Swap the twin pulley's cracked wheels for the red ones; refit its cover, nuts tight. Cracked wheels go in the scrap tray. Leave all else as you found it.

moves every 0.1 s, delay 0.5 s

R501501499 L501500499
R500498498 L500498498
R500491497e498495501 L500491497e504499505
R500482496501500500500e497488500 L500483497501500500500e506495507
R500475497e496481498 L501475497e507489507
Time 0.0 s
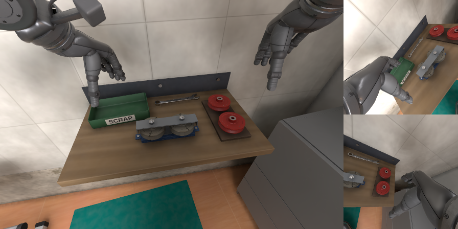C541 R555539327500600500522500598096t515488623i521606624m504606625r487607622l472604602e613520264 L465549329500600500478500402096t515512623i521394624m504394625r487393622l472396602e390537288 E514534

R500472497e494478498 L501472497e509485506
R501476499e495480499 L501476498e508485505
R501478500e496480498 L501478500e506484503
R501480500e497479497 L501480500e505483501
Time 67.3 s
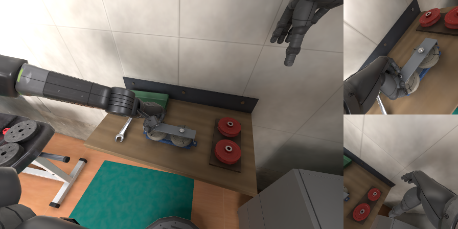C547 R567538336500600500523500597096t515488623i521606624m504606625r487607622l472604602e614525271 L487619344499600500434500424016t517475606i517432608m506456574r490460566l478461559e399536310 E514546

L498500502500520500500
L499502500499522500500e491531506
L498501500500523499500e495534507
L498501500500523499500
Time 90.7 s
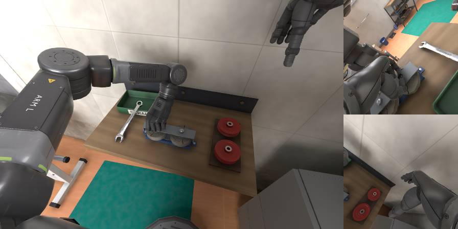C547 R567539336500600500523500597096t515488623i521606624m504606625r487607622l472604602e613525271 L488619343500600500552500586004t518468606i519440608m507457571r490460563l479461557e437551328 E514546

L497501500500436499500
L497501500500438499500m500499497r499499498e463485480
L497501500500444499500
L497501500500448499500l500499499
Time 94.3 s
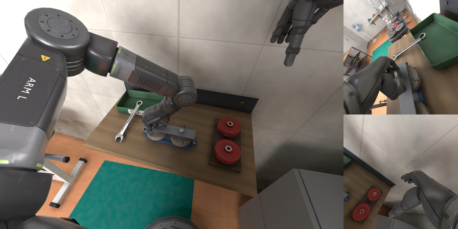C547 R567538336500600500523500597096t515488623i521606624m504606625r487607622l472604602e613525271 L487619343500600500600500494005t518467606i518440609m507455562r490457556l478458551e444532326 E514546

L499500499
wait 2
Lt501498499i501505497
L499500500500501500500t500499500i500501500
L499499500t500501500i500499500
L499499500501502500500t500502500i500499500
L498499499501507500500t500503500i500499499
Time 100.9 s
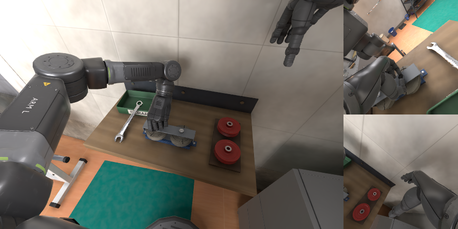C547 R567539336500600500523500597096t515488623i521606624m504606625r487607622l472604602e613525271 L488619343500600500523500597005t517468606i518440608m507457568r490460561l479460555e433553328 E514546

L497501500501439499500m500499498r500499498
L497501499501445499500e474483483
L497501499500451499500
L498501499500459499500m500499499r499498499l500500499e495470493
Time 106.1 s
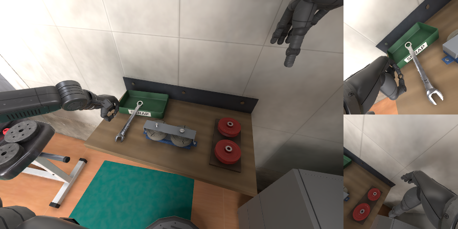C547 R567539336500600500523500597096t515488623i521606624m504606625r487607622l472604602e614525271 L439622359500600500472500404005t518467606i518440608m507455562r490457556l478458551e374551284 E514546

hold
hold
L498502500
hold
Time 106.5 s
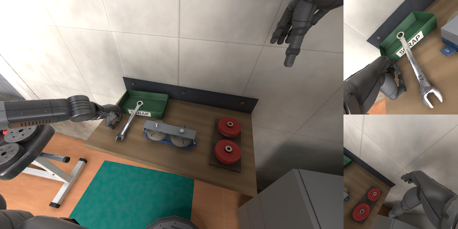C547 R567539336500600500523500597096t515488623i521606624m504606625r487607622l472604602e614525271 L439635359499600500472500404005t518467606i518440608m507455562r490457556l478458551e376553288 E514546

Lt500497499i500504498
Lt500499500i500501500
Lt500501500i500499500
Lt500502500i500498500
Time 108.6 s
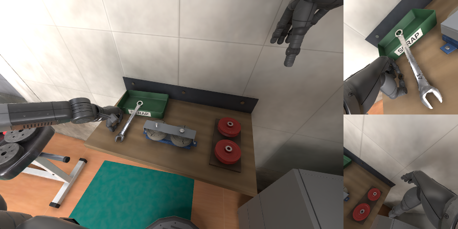C547 R567539336500600500523500597096t515488623i521606624m504606625r487607622l472604602e614525271 L439636359499600500472500404009t518470605i518436606m507457571r490460563l479461557e377555288 E514546

L522476492499528500500
Re511506490 L532489489499540500500e510489518
L538496488500547500500
L539498488500549500500
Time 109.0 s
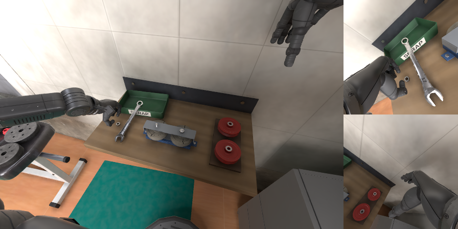C547 R567539336500600500523500597096t515488623i521606624m504606625r487607622l472604602e614525271 L439624359500600501472500404013t517473606i517433608m507457574r490459565l479461559e374553284 E514546

L539500487500550500500
L539500487500550500500
L540500487500550499500e535495546
L540499487499550499500e543496546
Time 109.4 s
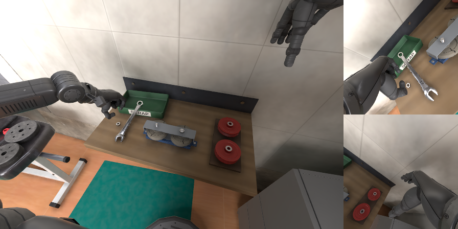C547 R567539336500600500523500597096t515488623i521606624m504606625r487607622l472604602e614525271 L448613356500600500442500419014t517474606i517433608m507457574r490460566l479461560e375551284 E514546

L539499487500549499500e547498545
L539499486500550500500e556500546
L539500486500549500500e561499543
L540499486500550500500e569499541
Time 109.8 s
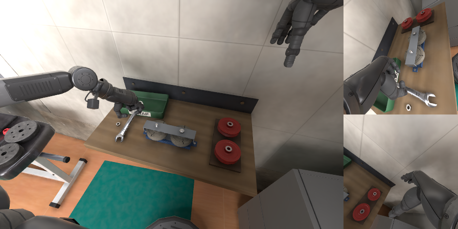C547 R567539336500600500523500597096t515488623i521606624m504606625r487607622l472604602e614525271 L464612351499600500404499472014t517474606i517433608m507457574r490460566l479461560e382550295 E514546

L540500486500550500500e574500536
L540499486500549500500e578500530
L540499486500549499500e580501523
L538499486500548500500e582499516
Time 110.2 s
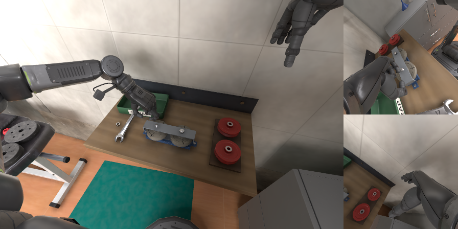C547 R567539336500600500523500597096t515488623i521606624m504606625r487607622l472604602e614525271 L480612346500600500407500538014t517474606i517433608m507457574r490460566l479461560e397550311 E514546

L536500487500545500500e581499509
L530502489500538500500e571500503
L518509493500523500500
L505513497500510500500
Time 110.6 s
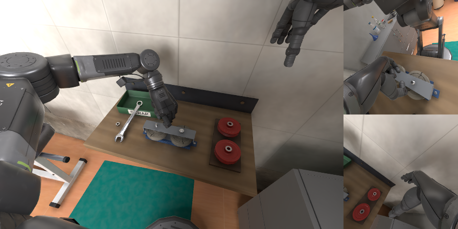C547 R567539336500600500523500597096t515488623i521606624m504606625r487607622l472604602e614525271 L496611341500600500451500587014t517474606i517433608m507457574r490460566l479461560e420550324 E514546

hold
L497504500
hold
hold
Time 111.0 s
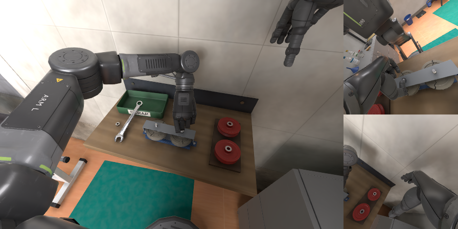C547 R567539336500600500523500597096t515488623i521606624m504606625r487607622l472604602e613525271 L510610336500600500511500599014t517474606i517433608m507457574r490460566l479461560e446551329 E514546

hold
hold
hold
hold
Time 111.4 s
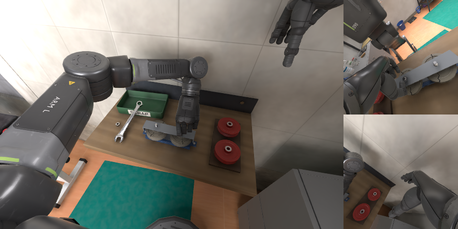C547 R566539336500600500523500597096t515488623i521606624m504606625r487607622l472604602e613525271 L512614336500600499520501598014t517474606i517433608m507457574r490460566l479461560e450553329 E514546

hold
L499508499
L499514500
L499518500
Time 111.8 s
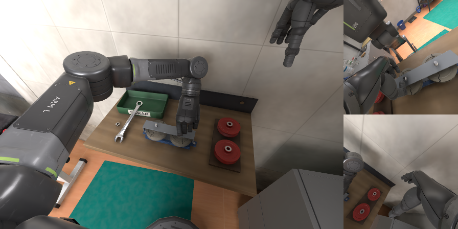C547 R567539336500600500523500597096t515488623i521606624m504606625r487607622l472604602e613525271 L512614336500600500520500598014t517474606i517433608m507457574r490460566l479461560e449553329 E514546

L499516500501500499500
L499511499
hold
hold
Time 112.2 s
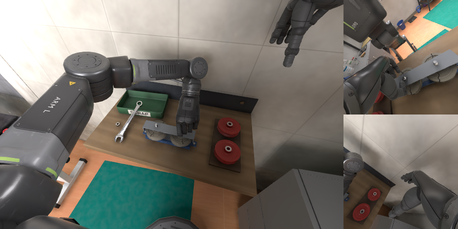C547 R567539336500600500523500597096t515488623i521606624m504606625r487607622l472604602e613525271 L512615336500600500520500598014t517474606i517433608m507457574r490460566l479461560e450553329 E514546

L498501499
hold
hold
Lt500497500i500502500
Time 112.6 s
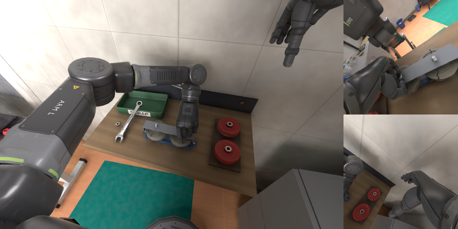C547 R567539336500600500523500597096t515488623i521606624m504606625r487607622l472604602e613525271 L513620336500600500520500598014t517474606i517433608m507457574r490460566l479461560e450556329 E514546

Lt501495500i501505500
hold
Li500505500
Lt500498500i500505500
Lt500499500
Lt500502500i500501500
Lt500499499i500502499m500500499r500500499l500500499
Lt500496497i501504497m500500497r500500497l501500497
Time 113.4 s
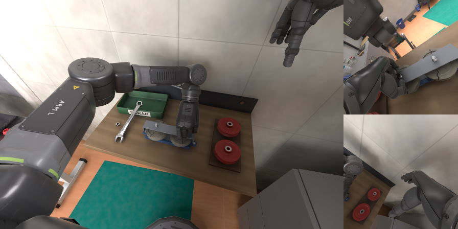C547 R567539336500600500523500597096t515488623i521606624m504606625r487607622l472604602e613525271 L513620336501600500520500598008t517470606i518437608m507457574r490460566l479461560e450556329 E514546

Li501505497
L498501500500496500500t500495498i501507497m500500497r500500497
L498501500500476500500m500500497r500500497l501500497e498498501
L498501501500453500500m500500497
L498501501500438500500m500500497r500500497e459497498
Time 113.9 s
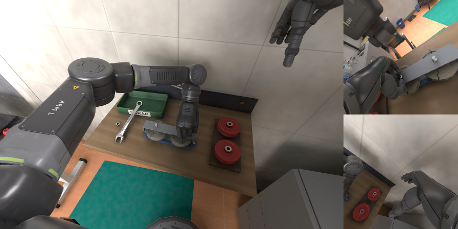C547 R567539336500600500523500597096t515488623i521606624m504606625r487607622l472604602e613525271 L513620336501600500520500598006t518469606i518440608m507457574r490460566l478461559e450556329 E514546

L498501501500435500500m500500497r500500497l500500498
L497501501500434500500e457489493
L497501501500436499500m500500497r500499497l500499498
L497501500500444499500e474476492
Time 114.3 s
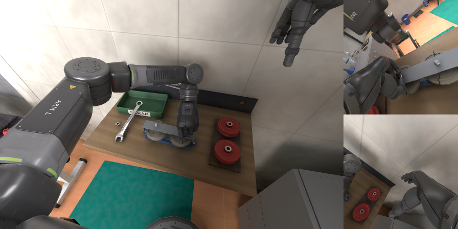C547 R567539336500600500523500597096t515488623i521606624m504606625r487607622l472604602e613525271 L512620336500600501500499600005t518468606i518440607m507457570r490460562l479461556e448556329 E514546

L497501500500452499500
L498501500500458499500m500499498r499499499l500499499
L498501499501466499500e513455498
L498501499501473499500e527448499
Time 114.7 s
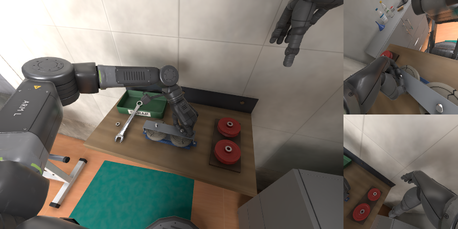C547 R567539336500600500523500597096t515488623i521606624m504606625r487607622l472604602e614525271 L513620337499600501424499565005t517468606i518440608m507457566r490460559l479461553e427555326 E514546

L498501499500478500500m500499499r500498499l500499499
L498501499500480501500e535458499
L498501498499481501500e525478501
L498501498500481500500e510502504
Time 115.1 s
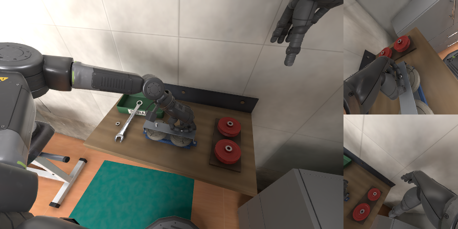C547 R567538336500600500523500597096t515488623i521606624m504606625r487607622l472604602e614525271 L512620337499600500400499506005t517468606i518440608m507456564r490459557l479459552e416545322 E514546

L498502498500477500500e498529508
L498502499501466501500e495547511
L497501500501455501500
L497501500501445500500
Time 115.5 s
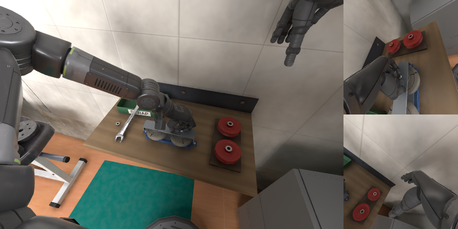C547 R567538336500600500523500597096t515488623i521606624m504606625r487607622l472604602e614525271 L512620337500600500403500475006t517468606i518440608m507455562r490457556l478458551e421529320 E514546

L498501499501439500500e553514518
L498501499501436500500
L498501499501435501500e576506515
L499501499500434501500e577506510
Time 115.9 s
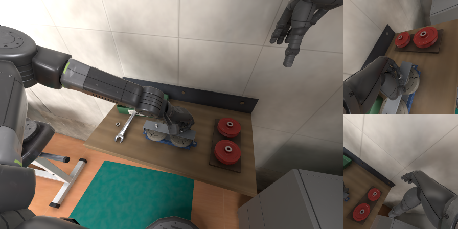C547 R567539336500600500523500597096t515488623i521606624m504606625r487607622l472604602e614525271 L512620337499600499419499442006t517468606i518440608m507455562r490457556l478458551e417537321 E514546

L499501498500435501500
L499501498500435501500e564516501
L499501498500435501500e563501496
L499501498500447501500e554491494
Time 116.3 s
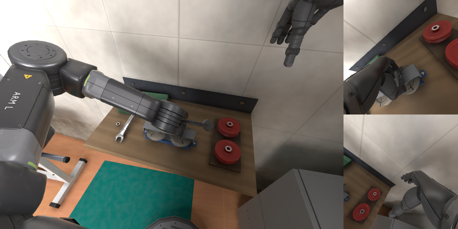C547 R567539336500600500523500597096t515488623i521606624m504606625r487607622l472604602e614525271 L511620337500600499487499401006t517468606i518440608m507455562r490457556l478458551e427546326 E514546

L500500498500465501500e540490494
L499501499499477501500e529495495
L499500499499482500500e529491494
L499501499500482500500e531483492
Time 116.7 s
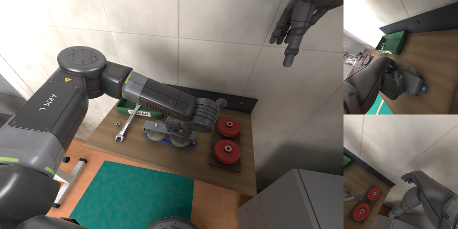C547 R567539336500600500523500597096t515488623i521606624m504606625r487607622l472604602e613525271 L511620336501600499568499427006t517468606i518440608m507455562r490457556l478458551e448550329 E514546

L500502497499483500500e542464484
L499501498500483500500e550450475
L499500500500485500500e545462476
hold
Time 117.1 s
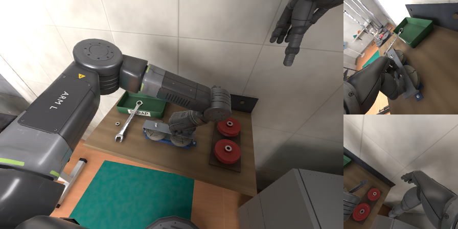C547 R567538336500600500523500597096t515488623i521606624m504606625r487607622l472604602e613524271 L511620336500600500594500467006t517468606i518440608m507455562r490457556l478458551e458546328 E514546

hold
hold
hold
Lt501497498i501506497
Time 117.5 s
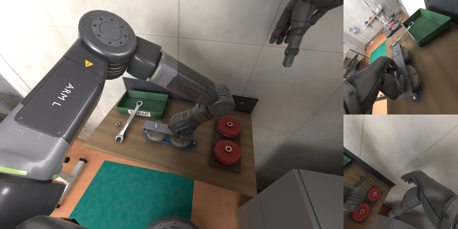C547 R567539336500600500523500597096t515488623i521606624m504606625r487607622l472604602e613525271 L512620335500600500599500490005t518467606i518440608m507455562r490457556l478458551e468533323 E514546

Lt500499499i500502499
L498500500500501500500t500501500i500499500
L498499500500503500500e510505498
L498499499500507500500t500503500i500498500e506507500
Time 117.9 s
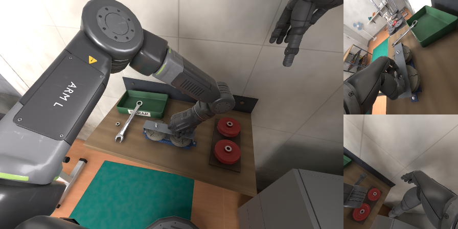C547 R566539336500600500523500597096t515488623i521606624m504606625r487607622l472604602e613525271 L512620336500600499600500494005t518467606i518440608m507455562r490457556l478458551e472528321 E514546

L498499499500515500500t500503501i500498500e501511503
L497499500500532500500t499506501i499494500m500500501r500500501l500500501e494510505
L496498500500550500500t499504500m500501505r500500503l500502504e484512508
L497499500500560499500m500502507r500501504l500501503e476512509
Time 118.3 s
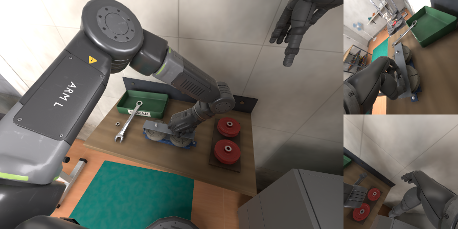C547 R567539336500600500523500597096t515488623i521606624m504606625r487607622l472604602e613525271 L512620336500600499600500494007t518468606i518439608m507455562r490457556l478458551e471528321 E514546

L497500501500563499500i500499499m500502507r500502507l501502505e470515509
L498500502501562499500m499500506l500500503e464517508
L498501502501562499500m499500505r500500503l500500503
L499501502501563499500r500500502l500500502
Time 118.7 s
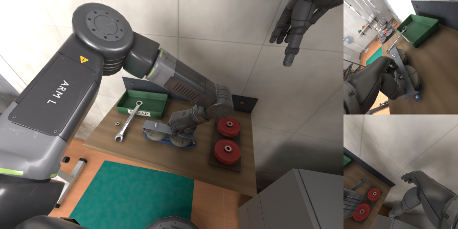C547 R566539336500600500523500597096t515488623i521606624m504606625r487607622l472604602e613525271 L511619336500600499593500464014t517473607i517434608m507455563r490457557l478458551e466530323 E514546

L499500502501563500500m500500502r500500502e464490494
L499501502500563500500
L499500502500562500500r500501501l501500501e469490491
L499501502500556499500e484486492
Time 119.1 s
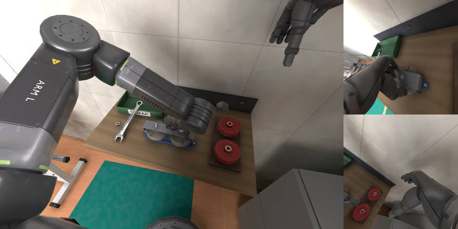C547 R566539336500600500523500597096t515488623i521606624m504606625r487607622l472604602e613525271 L511619336500600499535499406015t517474606i517432607m506457571r490459564l478460556e449535327 E514546

L499501501500550499500
L500501501499542499500l500501501e524466495
L500499502500530499500
L500499502500518499500
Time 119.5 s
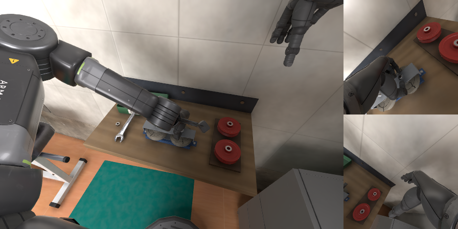C547 R567539336500600500523500597096t515488623i521606624m504606625r487607622l472604602e613525271 L511619337499600499452499412015t517474606i517432607m506457574r490459565l478460558e428534324 E514546

L498500502501512500500e532478497
L498499503501511500500
L498500501500512500500e501513506
L498500500499512499500
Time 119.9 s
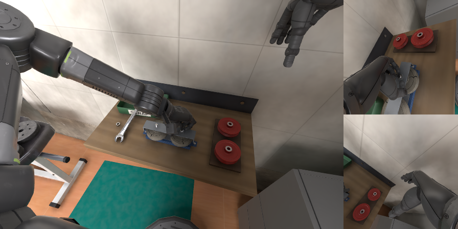C547 R567539336500600500523500597096t515488623i521606624m504606625r487607622l472604602e614525271 L512619337499600499409499459015t517474606i517432607m506457574r490460566l479461559e423527320 E514546

L498501500499513499500
L499500501500513500500e496530509
L499500500501513500500
L499500500501512500500e504522507
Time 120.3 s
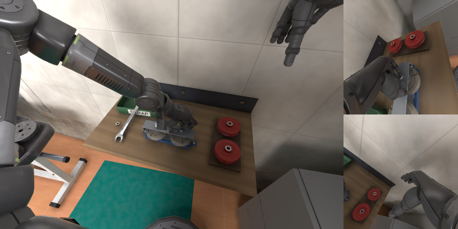C547 R567539336500600500523500597096t515488623i521606624m504606625r487607622l472604602e613525271 L512618337499600501403499476015t517474606i517432607m506457574r490460566l479461560e429518318 E514546

L499501500500519500500
L499501501500530500500
L499501500500538500500
L499501499500546500500e535525514
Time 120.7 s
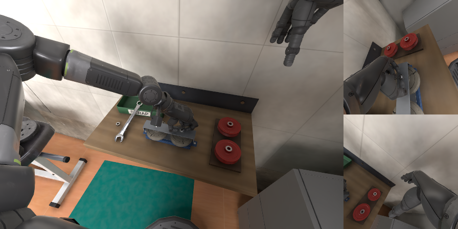C547 R567539336500600500523500597096t515488623i521606624m504606625r487607622l472604602e614525271 L513618337499600500400499492015t517474606i517432607m506457574r490460566l479461560e419532321 E514546

L500501498500554500500e548517515
L500501498500561500500
L500500498500563500500e567508512
L499502497500563500500
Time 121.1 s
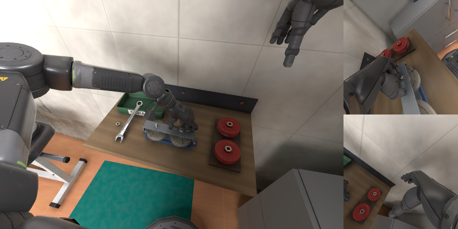C547 R567539336500600500523500597096t515488623i521606624m504606625r487607622l472604602e614525271 L512619337499600501403499523015t517474606i517432607m506457574r490460566l479461560e416545322 E514546

L498503497500563500500e571500504
L497504498500563501500
L496504499501563501500e562495496
L497504499501548501500e548495495
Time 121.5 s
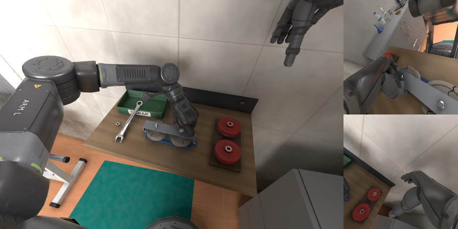C547 R567539336500600500523500597096t515488623i521606624m504606625r487607622l472604602e614525271 L513619337500600501443499582015t517474606i517432607m506457574r490460566l479461560e428554326 E514546

L497502500501525501500
L497501500501508501500
hold
hold
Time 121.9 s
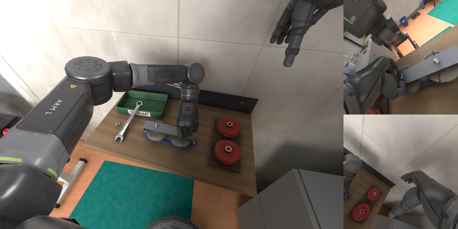C547 R567539336500600500523500597096t515488623i521606624m504606625r487607622l472604602e613525271 L513619336501600499525500597015t517474606i517432607m506457574r490460566l479461560e449556329 E514546

hold
hold
Lt501495500i501505500
L498501499
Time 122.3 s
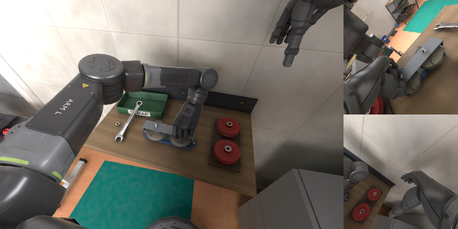C547 R566539336500600500523500597096t515488623i521606624m504606625r487607622l472604602e613525271 L512620336500600500555500584015t517474606i517432607m506457574r490460566l479461560e457554328 E514546

hold
Li500505500
Lt500499500
Lt500498500i500505500
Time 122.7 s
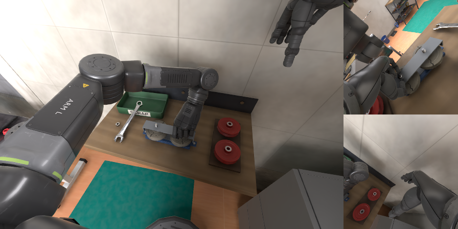C547 R567539336500600500523500597096t515488623i521606624m504606625r487607622l472604602e613525271 L512620336500600500555500584015t517474606i517432607m506457574r490460566l479461560e457554328 E514546

Lt500497500i500499500
Lt500500499i500501499
Lt500498498i500503498m500500499r500500499l500500499
Lt500496497i501507497m500500497r500500497l501500497
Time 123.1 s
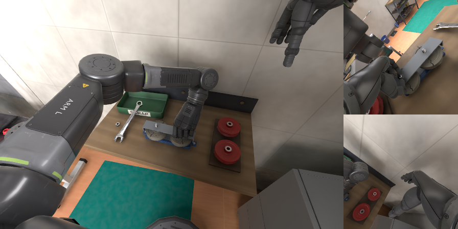C547 R567539336500600500523500597096t515488623i521606624m504606625r487607622l472604602e613525271 L512620336500600500555500584007t518469606i518438608m506457574r490460566l479461560e457554328 E514546

L498501499500485500500
L499501500501462500500t500495498i501507497m500500497r500500497l501499497
L499501501500443500500t501495498m500500497r500500497l501499497e477504502
L498501501500436499500m500500497
L498501501500436499500m500500497r500500497l500500498e458498499
L498501501500435500500m500500497r500500497l500500498
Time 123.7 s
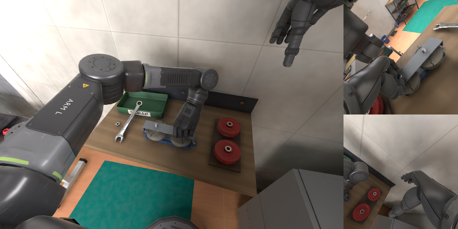C547 R567539336500600500523500597096t515488623i521606624m504606625r487607622l472604602e613525271 L512620336500600500554500584005t518468606i518439607m506457572r490460564l479461558e457554328 E514546

L497501501500436500500e456491493
L497501501500436500500m500500497r500499498l500499498e461482491
L497501500500442499500
L497501499500452499500
